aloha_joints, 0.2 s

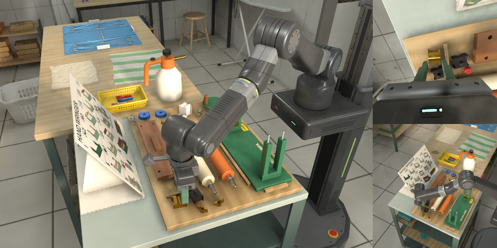R joints -30 69 40 0 71 35, 705 299 54, -1 0 -100, -8 -100 0, 35. Torso joints 529. Base. Camera 873 911 741, -24 -79 -57, -95 30 -2
[-0.525, 1.213, 0.701, 0.002, 1.233, 0.609, 0.32, 0.529, 0.000, 0.000, 0.000]

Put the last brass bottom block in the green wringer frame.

[-0.529, 1.225, 0.717, -0.006, 1.197, 0.615, 0.32, 0.529, 0.000, 0.000, 0.000]
